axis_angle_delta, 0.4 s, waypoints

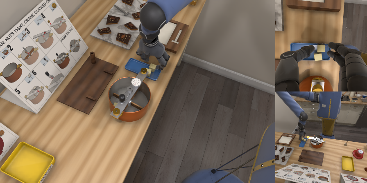R 710 -223 66, -3 -29 -96, -100 -8 6, 42, tips 0 -33 176, 15 32 178, -15 32 178. Camera 467 454 901, 22 -50 -84, -86 -50 7

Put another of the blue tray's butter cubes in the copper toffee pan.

position: 0.0 -0.1 -3.1; rotation: 0.22 -0.87 0.43 0.2; gripper: 4.2; thumb: 0.0 0.0 0.0; index: 0.0 0.1 0.1; middle: 0.0 0.0 0.0
